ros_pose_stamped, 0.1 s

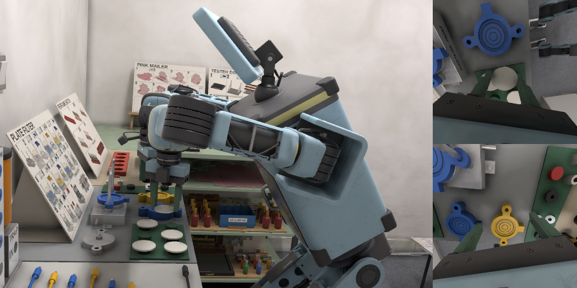R 453 -146 68, 1 0 -100, 31 -95 0, 101. L 403 53 65, 0 0 -100, -91 41 0, 55. Base. Camera 467 1206 484, -16 -97 -20, -99 14 9
right_pose: {position: {x: 0.4529, y: -0.1459, z: 0.0679}, orientation: {x: 0.988, y: 0.155, z: 0.003, w: 0.001}}
right_gripper: {position: 0.1010}
left_pose: {position: {x: 0.4033, y: 0.0532, z: 0.0647}, orientation: {x: -0.545, y: 0.838, z: 0.001, w: 0.001}}
left_gripper: {position: 0.0547}
base: {forward: 0.0000, left: 0.0000, turn_left: 0.000}

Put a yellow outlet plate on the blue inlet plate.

right_pose: {position: {x: 0.4308, y: -0.1548, z: 0.0615}, orientation: {x: 0.997, y: 0.073, z: 0.003, w: 0.002}}
left_pose: {position: {x: 0.4450, y: 0.0183, z: 0.0798}, orientation: {x: -0.607, y: 0.795, z: 0.001, w: 0.001}}
left_gripper: {position: 0.0520}
base: {forward: 0.0000, left: 0.0001, turn_left: 0.000}
